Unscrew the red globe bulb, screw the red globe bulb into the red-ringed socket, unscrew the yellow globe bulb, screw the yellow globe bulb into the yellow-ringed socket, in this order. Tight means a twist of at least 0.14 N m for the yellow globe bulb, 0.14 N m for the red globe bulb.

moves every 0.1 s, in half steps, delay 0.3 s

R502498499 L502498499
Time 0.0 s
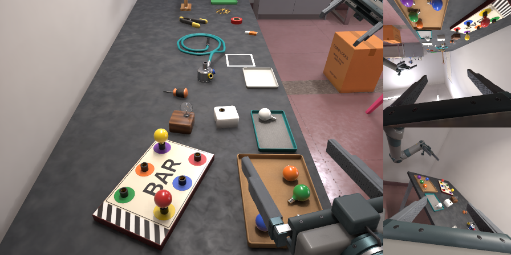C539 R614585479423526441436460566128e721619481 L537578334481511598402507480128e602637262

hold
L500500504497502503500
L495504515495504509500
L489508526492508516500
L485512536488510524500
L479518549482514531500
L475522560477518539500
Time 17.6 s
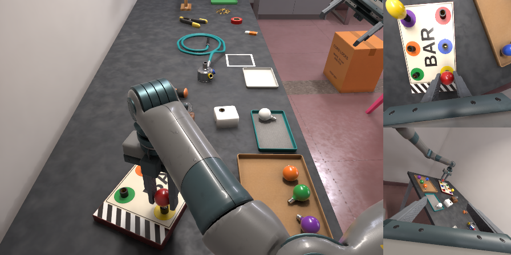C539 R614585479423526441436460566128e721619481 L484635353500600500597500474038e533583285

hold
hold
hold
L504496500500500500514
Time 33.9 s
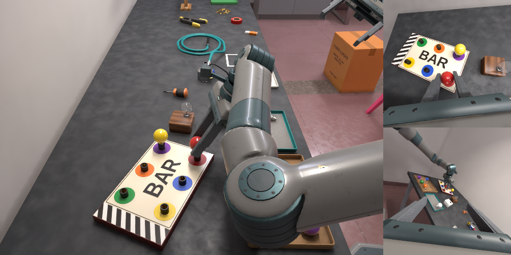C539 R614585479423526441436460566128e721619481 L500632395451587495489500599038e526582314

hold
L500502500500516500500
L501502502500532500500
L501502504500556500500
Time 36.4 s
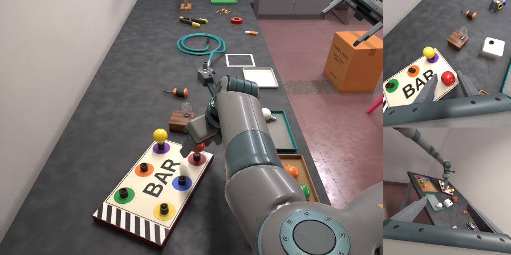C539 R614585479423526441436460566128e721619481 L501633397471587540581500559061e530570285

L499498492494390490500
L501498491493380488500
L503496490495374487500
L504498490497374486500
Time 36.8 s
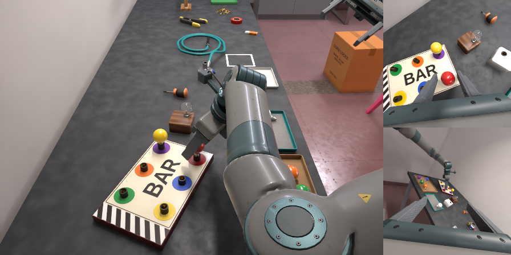C539 R614585479423526441436460566128e721619481 L501634396462589526555499583061e528573292

L507498491501374487500e493514611
L510498492503374486500e489478591
L510498494506374487500e486446577
L509496494506374489500e486434562
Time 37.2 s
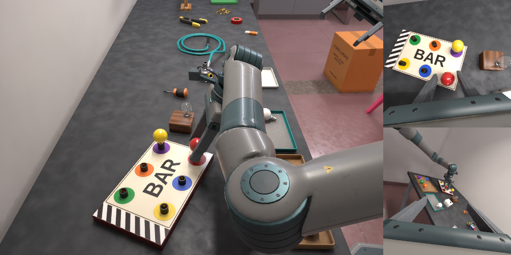C539 R614585479423526441436460566128e721619481 L501634395462592497489499599061e526579310

L509496494510374492500e490444545
L507496497512374493500e494460533
L508496499515374494500e498482516
L507498501516374498500e500496504
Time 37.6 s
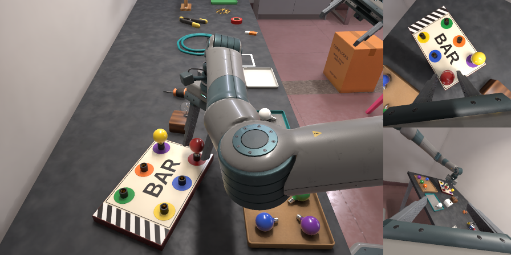C539 R614585479423526441436460566128e721619481 L502634394479595478427500569061e524573323

L507498501515374500500
L507500501516374502500
L505498502515374505500
L503498503514374507500
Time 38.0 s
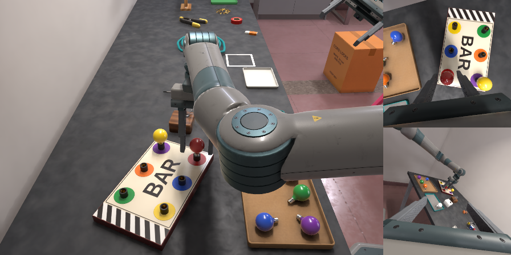C539 R614585479423526441436460566128e721619481 L503634394498597478400499505061e523568326

L503498501513374510500
L503498503511374511500
L501498502510374513500
L501498502506374515500
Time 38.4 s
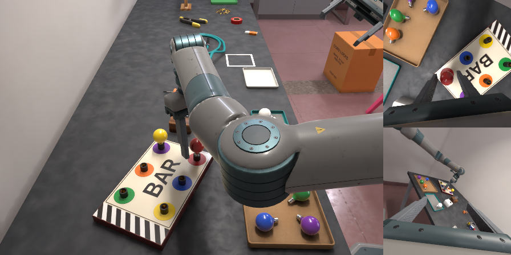C539 R614585479423526441436460566128e721619481 L503634395508599488421499439061e523570322

L501498502503384514500
L501498502503398512500
L500498500502422510500
L502498499500450506500
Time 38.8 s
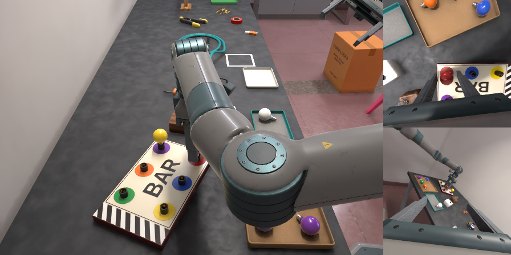C539 R614585479423526441436460566128e721619481 L503634395505600498480499402061e524571315

L502498499500472504470
hold
L502498499
hold
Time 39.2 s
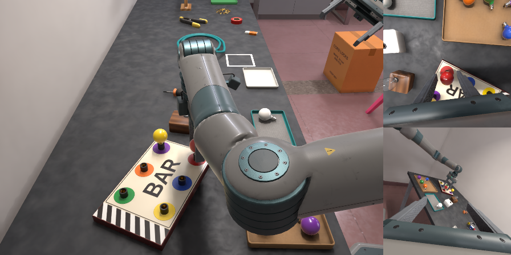C539 R614585479423526441436460566128e721619481 L503634395500600500521500402061e524572312

L502498499500514500500
L502498499500538500500
L502498499500572500504
L502500499500604500500e498490505
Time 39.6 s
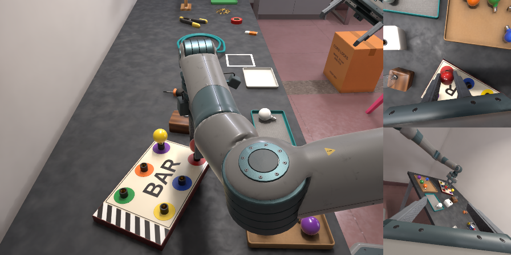C539 R614585479423526441436460566128e721619481 L503634395500600500524500403038e524572313

L502500499500628500500
L502500499500640500500
L502500499500646500500
L502500499500648500500
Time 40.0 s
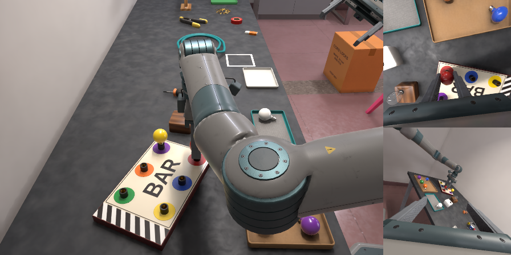C539 R614585479423526441436460566128e721619481 L503634395500600500483500401038e524571313

L502500499500648500500
L502500499500648500500
L502500499500648500500
L502500499500648500500
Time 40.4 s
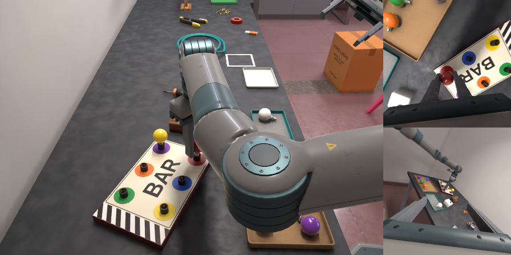C539 R614585479423526441436460566128e721619481 L503634395500600500417500444038e524570312

L501500497500648500500
L501500497500648500500
L501500497498648501500e498488505
L501500497498648501500
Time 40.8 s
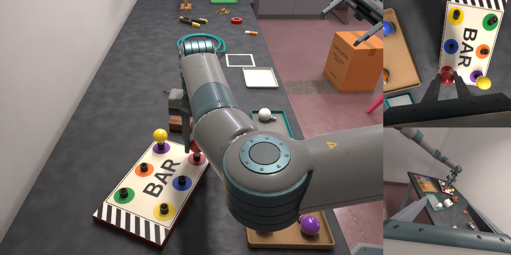C539 R614585479423526441436460566128e721619481 L503635395500600500403500523038e524569312

L502500499498648501500
L502500499500648500500
L502500499500648500500
L502500499500648500500
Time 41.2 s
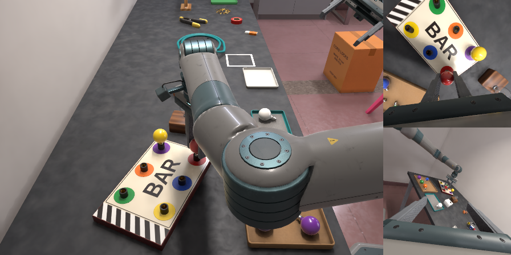C539 R614585479423526441436460566128e721619481 L503635395500600500451500587038e523568312

L502500499500636500500
L502498499500616500500
L502498499500584500500
L502498499500550500500
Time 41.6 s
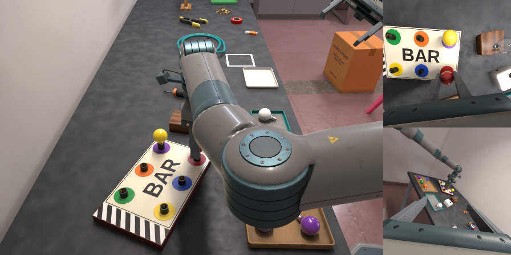C539 R614585479423526441436460566128e721619481 L503635395500600500531500595038e523567312

hold
hold
hold
hold
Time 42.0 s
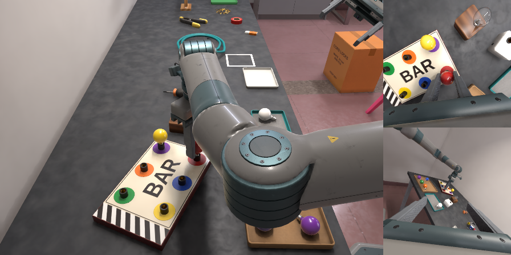C539 R614585479423526441436460566128e721619481 L503635395500600500570500572038e523567312

L502498499500500500514
hold
hold
L502498499
L502498499500496500500
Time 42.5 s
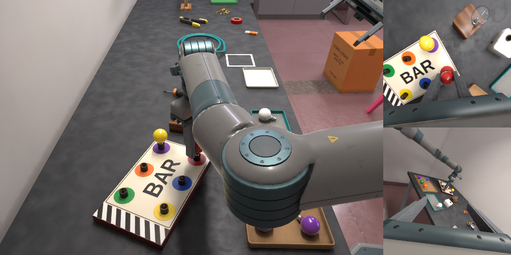C539 R614585479423526441436460566128e721619481 L503635395500600500571500570046e523567312

L502498499500476500500
L502498499500450500500
L502498499500416500500
L502496499500388500500
L503496501501370502500
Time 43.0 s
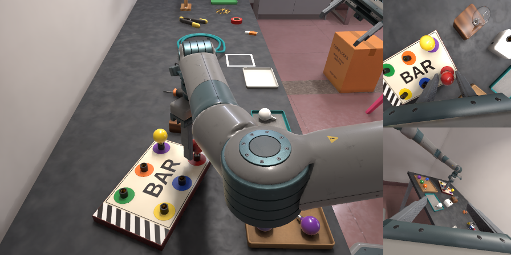C539 R614585479423526441436460566128e721619481 L503635395500600500568500573052e523567312

L503496501499364503500e499500509
L502498499500362500500
L502498499500360500500
L502498499500358500500
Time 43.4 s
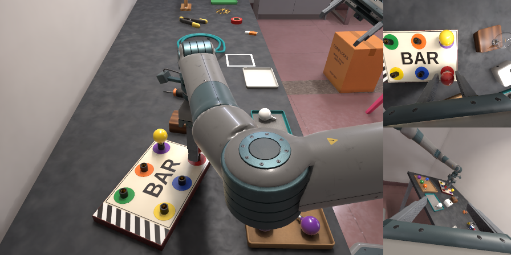C539 R614585479423526441436460566128e721619481 L503635395500600500521500598052e523568312

L502498499500358500500
L502498499500360500500
L502498499501360502500
L504496499501360502500
